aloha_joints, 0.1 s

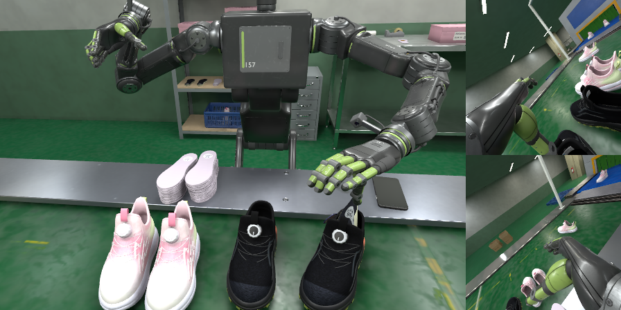R joints -1 62 47 144 -118 83 -71, 395 -346 395, 72 56 -41, 60 -80 -5, 96, tips 15 -12 123, 21 106 124, 4 106 125, -13 107 122, -28 104 102. L joints 72 44 -80 72 137 -23 -62, 661 153 170, 38 -42 -82, -55 61 -57, 96, tips 15 36 106, 21 -130 107, 4 -130 108, -13 -131 104, -30 -122 87. Torso joints 396. Camera 1147 40 513, -88 -13 -46, -13 99 -3
[1.259, 0.768, -1.398, 1.254, 2.384, -0.401, -1.088, 1.00, 0.015, 0.036, 0.106, 0.021, -0.130, 0.107, 0.004, -0.130, 0.108, -0.013, -0.131, 0.104, -0.030, -0.122, 0.087, -0.026, 1.075, 0.819, 2.507, -2.063, 1.455, -1.246, 1.00, 0.015, -0.012, 0.123, 0.021, 0.106, 0.124, 0.004, 0.106, 0.125, -0.013, 0.107, 0.122, -0.028, 0.104, 0.102, 0.396]

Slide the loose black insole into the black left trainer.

[1.200, 0.737, -1.355, 1.218, 2.386, -0.394, -1.134, 1.00, 0.015, 0.036, 0.107, 0.021, -0.130, 0.107, 0.004, -0.131, 0.108, -0.013, -0.131, 0.104, -0.031, -0.124, 0.084, -0.026, 1.076, 0.819, 2.507, -2.064, 1.454, -1.246, 1.00, 0.015, -0.012, 0.123, 0.021, 0.106, 0.124, 0.004, 0.106, 0.125, -0.013, 0.107, 0.122, -0.028, 0.104, 0.102, 0.396]
